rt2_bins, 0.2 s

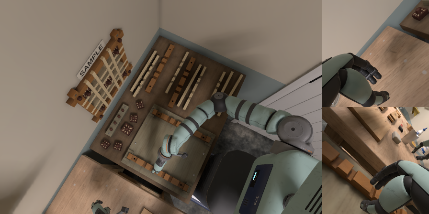R 413 88 73, 4 -1 -100, 11 99 0, 33, tips 12 17 104, 18 62 105, 3 62 105. L 546 360 110, 0 0 -100, -100 0 0, 25, tips 12 -20 104, 18 -58 105, 4 -58 105. Base. Camera 410 89 1091, 13 -25 -96, -88 -48 0

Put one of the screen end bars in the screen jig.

0 136 93 132 128 129 102 149 128 128 128 128 128 128 128 128 128 128 128 128 128 128 128 176 128 128 128 128 128 128 128 128 128 128 128 128
